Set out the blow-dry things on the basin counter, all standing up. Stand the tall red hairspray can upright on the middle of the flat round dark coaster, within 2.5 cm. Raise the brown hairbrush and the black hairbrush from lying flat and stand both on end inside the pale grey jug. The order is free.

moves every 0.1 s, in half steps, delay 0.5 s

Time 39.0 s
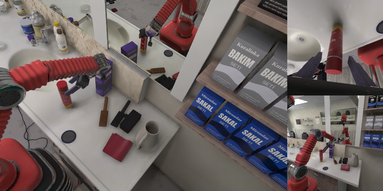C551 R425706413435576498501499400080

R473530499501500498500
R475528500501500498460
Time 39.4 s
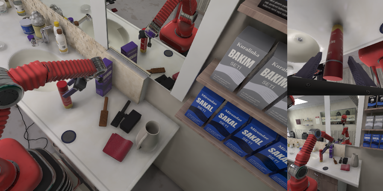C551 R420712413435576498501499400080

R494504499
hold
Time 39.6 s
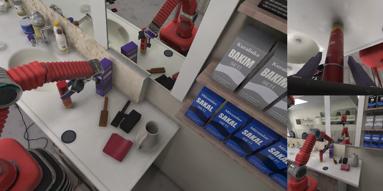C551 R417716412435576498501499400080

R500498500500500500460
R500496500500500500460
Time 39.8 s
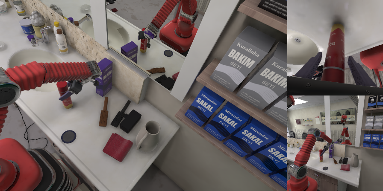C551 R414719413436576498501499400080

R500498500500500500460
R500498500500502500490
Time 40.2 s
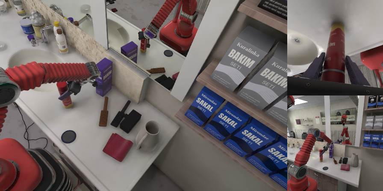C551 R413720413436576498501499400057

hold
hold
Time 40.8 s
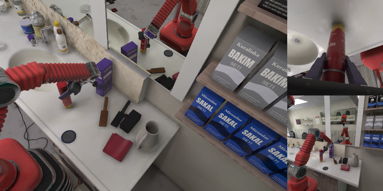C551 R413720413435576499501500400053

R503436481502494501500
R511432458500490500500
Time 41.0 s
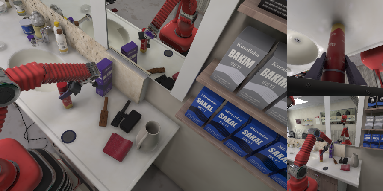C551 R413720413435576499501500400053

R517438434500486500500
R521454414500484500500
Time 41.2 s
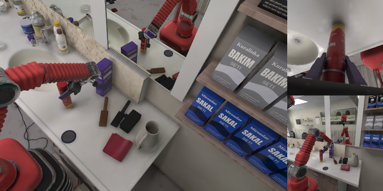C551 R414720413435576499501499400053

R524470400500484500500
R527484394499482502500
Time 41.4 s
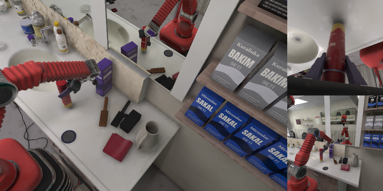C551 R414714411436576498502499400053

R528494393497482501500
R528506393498482499500
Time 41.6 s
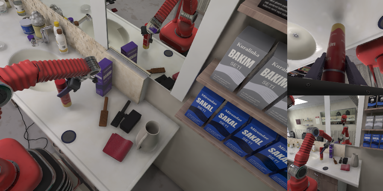C551 R415707406436577496506499400053

R527516394500482500500
R524530404498482499500
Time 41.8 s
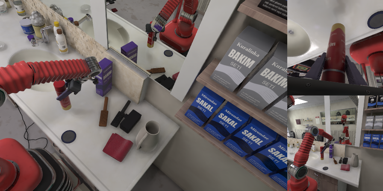C551 R418703396436577492512500401053

R520540420498482499500
R513538446498486499500
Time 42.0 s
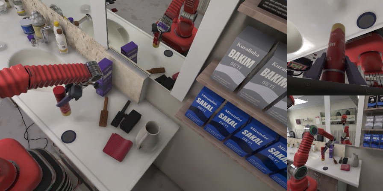C551 R421702385436576489518500402053

R508530468499492502500
R503516486500496500500
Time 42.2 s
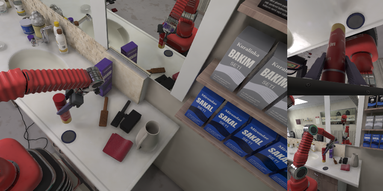C551 R424703374437576485524500403053

R500504496500498500500
hold
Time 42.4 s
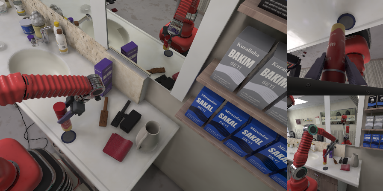C551 R426707364438576481530500405053

hold
hold
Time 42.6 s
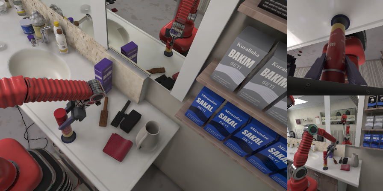C551 R427711359439576478534500406053

R500502500
R500508500
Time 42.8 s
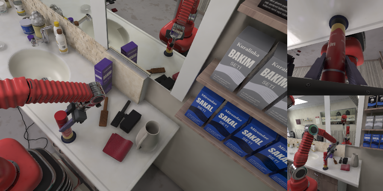C551 R427713358439576477535500406053

R500518500
R500522500
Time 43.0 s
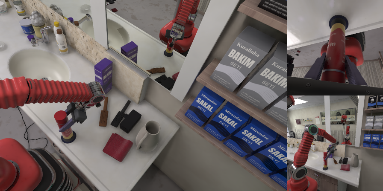C551 R427713358439576477535500406053

R498520499
R498514499500500500527
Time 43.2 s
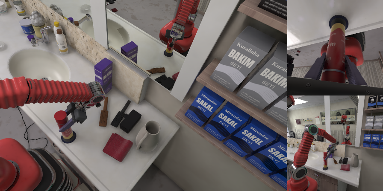C551 R427713358439576477535500406053

R498506499
R500500500
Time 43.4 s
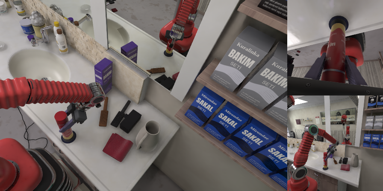C551 R427714358439576477535500406053

hold
hold
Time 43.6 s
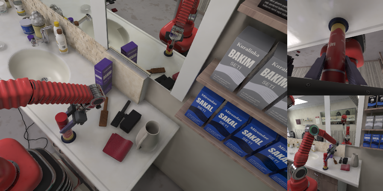C551 R427717358439576477535500406053

hold
hold
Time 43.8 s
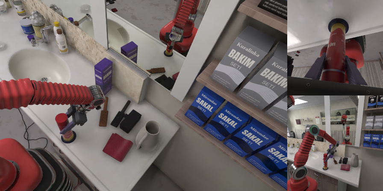C551 R427719358439576477535500406053

hold
hold
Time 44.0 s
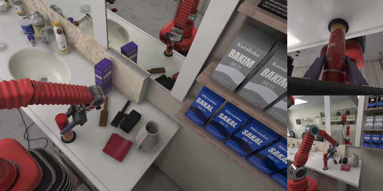C551 R427719358439576477535500406057

hold
R508488502
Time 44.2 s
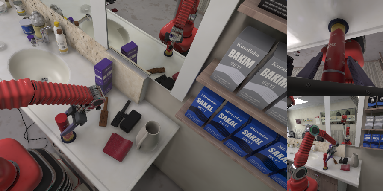C551 R427719358439576477535500406079

R517474507
R532458513
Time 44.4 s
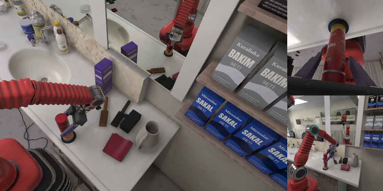C551 R427719358439576477535500406080

R545444517501500498470
R557440524503496495500
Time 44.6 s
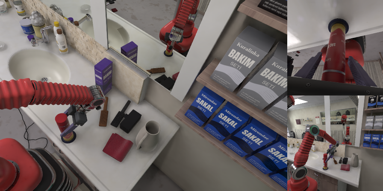C551 R427719358439576477535500406080

R566446533506492492500
R576466545513486489500
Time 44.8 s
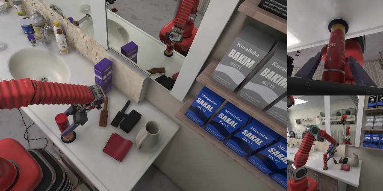C551 R428718358439576477535500406080

R585484557518482483500
R588502568520478479500
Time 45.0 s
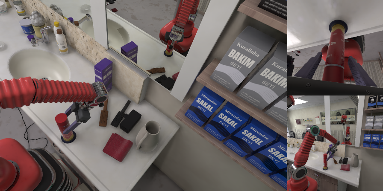C551 R432713360439576477535500406080

R588514572519478476500
R589522575522478476500
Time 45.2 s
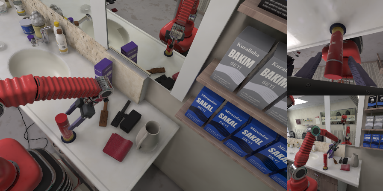C551 R439706363442578477537501407080

R589526575522478476500
R587532574522478476500
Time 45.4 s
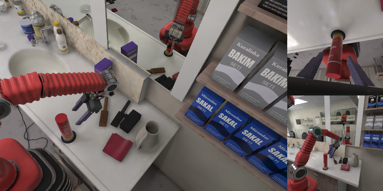C551 R445704367445581478541503409074

R586534576522476476500
R585534578522476476500
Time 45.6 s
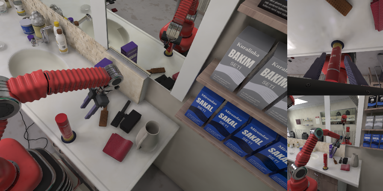C551 R457704376455587480550507414052

R584538579522478476500
R584542577524478477500
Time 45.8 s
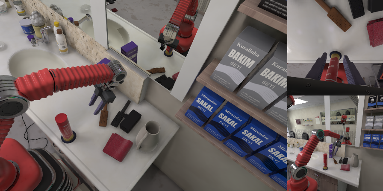C551 R467707384464592484558509419050

R582544576524478477500
R580546575523478474500
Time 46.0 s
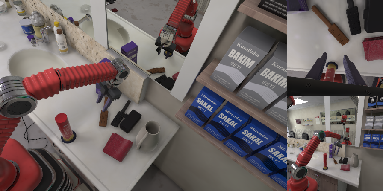C551 R476710391473596489565510424050

R576550575523478474500
R568554568522478476500
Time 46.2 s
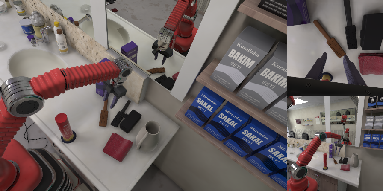C551 R485714400481598494572509431050

R558556561520480479500
R543548543516484483500
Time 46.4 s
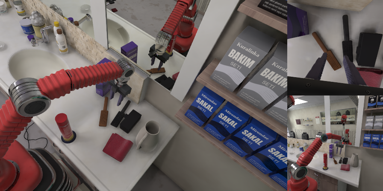C551 R492718406487599499577509436050

R525534525511490488500
R511516513508496493500
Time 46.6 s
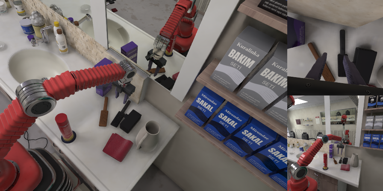C551 R502724416498600508584506445050

R503504504
R500498500501500498500
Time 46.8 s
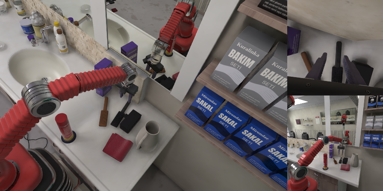C551 R509731422504599516588504453050

hold
hold
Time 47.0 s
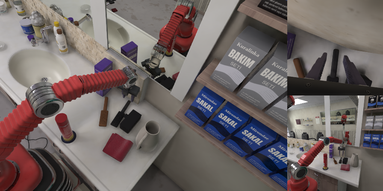C551 R513735426507598519590502457050

R501506498
R501516498
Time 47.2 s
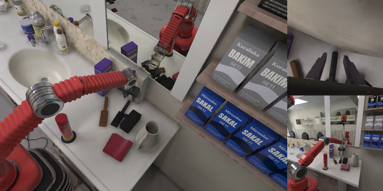C551 R514737428510597523591501459050

R502528501
R502536501
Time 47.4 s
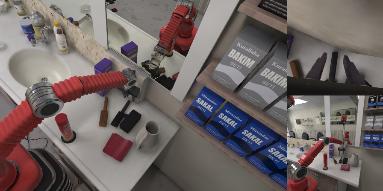C551 R514737428510597523591500459050

R501540503
R501534503500500500460
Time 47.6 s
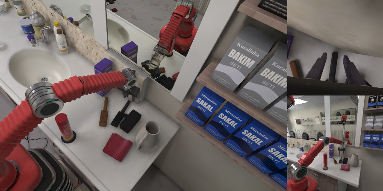C551 R514737428510597523591500459050

R501524503500500500460
R502514501501500498460
